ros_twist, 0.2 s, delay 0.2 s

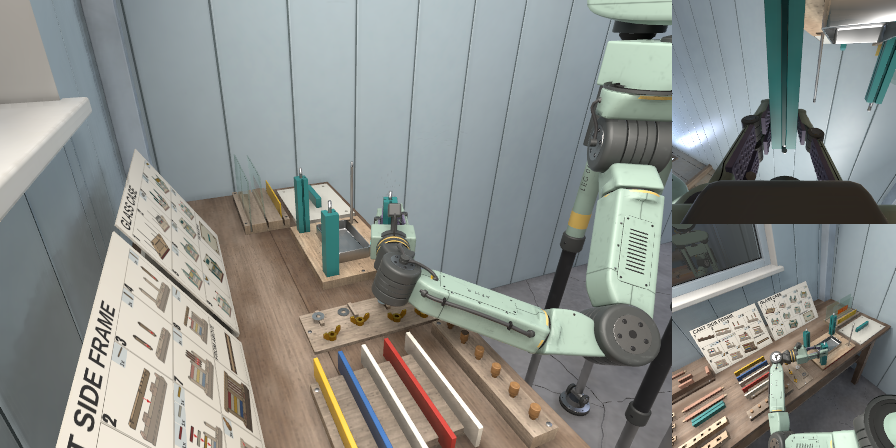R 613 -207 863, -42 -91 0, 91 -42 0, 29. Base. Camera 1004 507 1252, -31 -84 -45, -94 35 -1

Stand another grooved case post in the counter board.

twist: {linear: {x: 0.000, y: -0.001, z: -0.002}, angular: {x: 0.00, y: 0.00, z: 0.00}}
gripper: {position: 0.047}
cmd_vel: {linear: {x: 0.000, y: 0.000}, angular: {z: 0.00}}
